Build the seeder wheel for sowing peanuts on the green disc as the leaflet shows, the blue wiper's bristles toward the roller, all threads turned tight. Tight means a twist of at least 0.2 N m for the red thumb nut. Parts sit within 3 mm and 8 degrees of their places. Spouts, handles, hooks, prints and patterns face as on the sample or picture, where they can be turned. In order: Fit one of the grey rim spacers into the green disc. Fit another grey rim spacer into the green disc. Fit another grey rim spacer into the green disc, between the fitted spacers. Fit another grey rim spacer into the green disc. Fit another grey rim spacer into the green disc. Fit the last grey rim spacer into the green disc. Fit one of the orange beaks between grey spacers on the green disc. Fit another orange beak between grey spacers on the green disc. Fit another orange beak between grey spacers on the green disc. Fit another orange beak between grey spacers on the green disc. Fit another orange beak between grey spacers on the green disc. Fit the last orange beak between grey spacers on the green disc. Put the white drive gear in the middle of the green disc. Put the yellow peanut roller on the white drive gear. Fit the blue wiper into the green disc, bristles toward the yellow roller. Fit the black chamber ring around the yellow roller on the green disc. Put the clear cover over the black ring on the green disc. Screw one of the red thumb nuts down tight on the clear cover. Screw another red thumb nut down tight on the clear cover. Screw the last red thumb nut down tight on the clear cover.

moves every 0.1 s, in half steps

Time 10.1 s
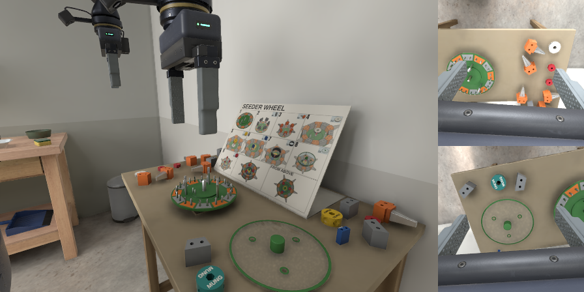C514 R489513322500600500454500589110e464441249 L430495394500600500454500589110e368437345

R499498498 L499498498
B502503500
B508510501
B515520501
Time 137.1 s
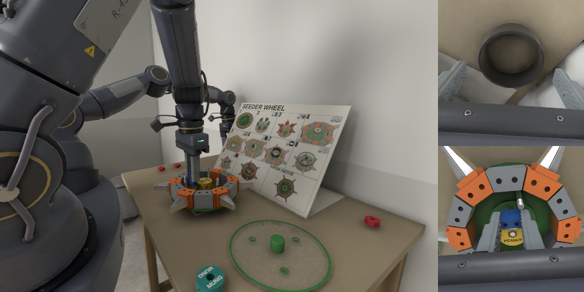C514 R481558380500600500447500585023e481446321 L515563481511599494548501588110e441488447

R499522498 L499506496
R499518498 L499516498
R499514498 L497524499
R499514498 L497528499
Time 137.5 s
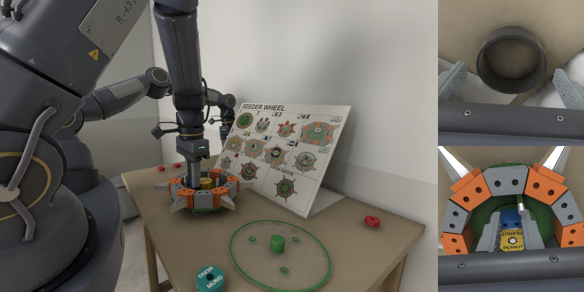C514 R481562380500600500446500584023e482448324 L515568481511599494548501588110e442489448

R499514498 L499528498
R499512498 L499520498
R499510498 L499510498
hold
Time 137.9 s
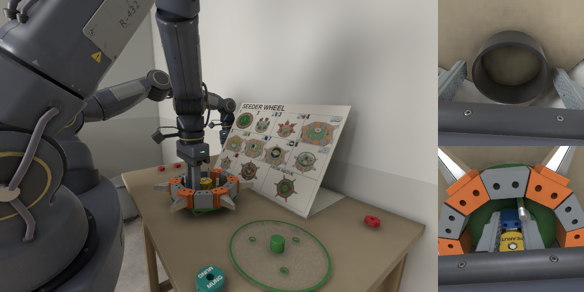C514 R481564380500600500446500584023e483449326 L515572481511599494548501588110e442491448

L499498496
L499498496502500499460
L499498498502500499460
L499498498500500500460
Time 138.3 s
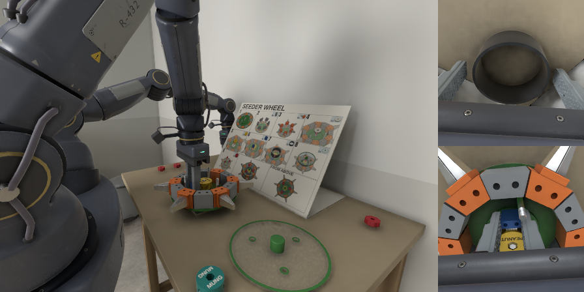C514 R481564380500600500446500584023e483449326 L515572481511599494548500588110e442491448

hold
L499498496500500500460
L499496496500500500460
L499496498500500500490
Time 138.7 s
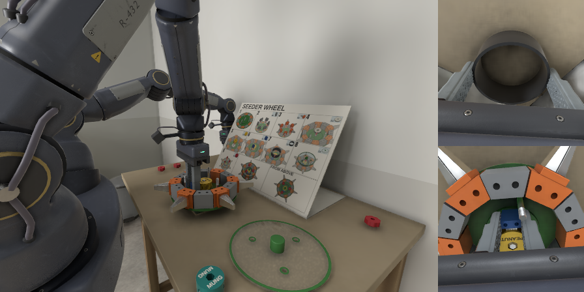C514 R481564380500600500446500584023e483449326 L515572481511599494548500588088e442491448

L499498498500500500490
L499498498500500500490
hold
hold
L497498497
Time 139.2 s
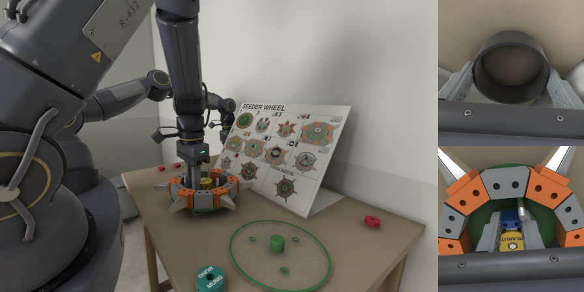C514 R481564380500600500446500584023e483449326 L515572481511599494548500588088e442491448

hold
hold
L499498498
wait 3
R499500498500500500510
R499500498500500500507
hold
